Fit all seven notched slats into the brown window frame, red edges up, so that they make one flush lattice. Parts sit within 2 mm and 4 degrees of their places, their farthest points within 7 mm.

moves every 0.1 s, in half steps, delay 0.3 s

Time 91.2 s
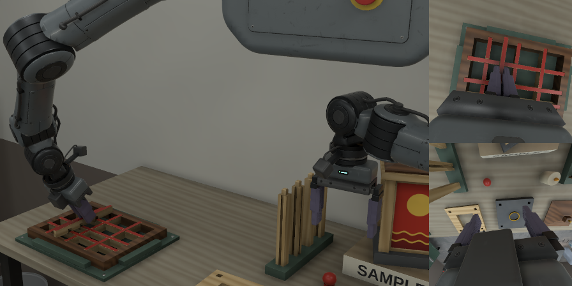C518 R559623499500600500586500449094e620580434 L425654577531586540579499439008e427540501

L502502498
L502504498
L500506500
hold
hold
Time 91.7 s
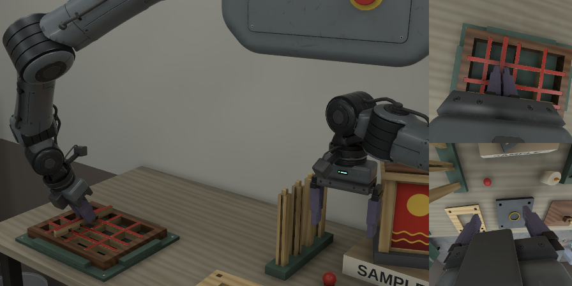C518 R559623499500600500586500449094e620580434 L425654577530586540579500439008e427540501

hold
L500506500
L500510500
L500510500
L500508498
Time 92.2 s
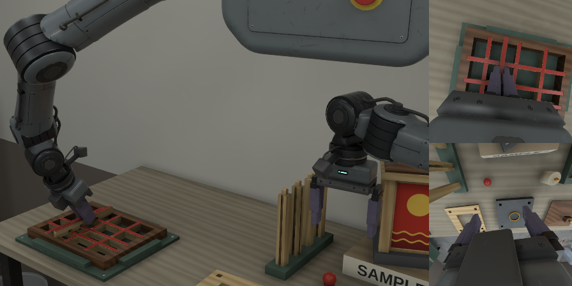C518 R559623499500600500586500449094e620580434 L425655577531586540579500439008e427541501

hold
L502504500
L500506502
hold
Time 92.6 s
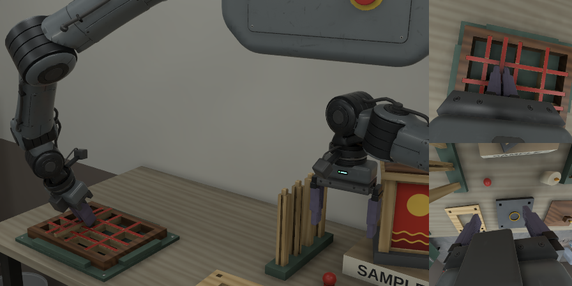C518 R559623499500600500586500449094e620580434 L425656577531586540579500439008e427542502

L500508500
L500510500
L500512500
L500514500
